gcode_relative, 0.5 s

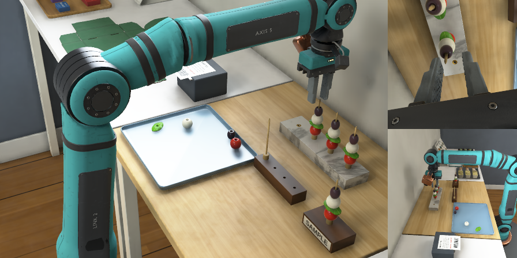R 671 7 161, 0 0 -100, -100 -1 0, 27. Camera -93 -864 834, 37 74 -57, 90 -44 0

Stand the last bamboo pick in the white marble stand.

G91 G1 X-98.6 Y-10.7 Z0.0 A0.0 B0.0 C0.0 S23.6
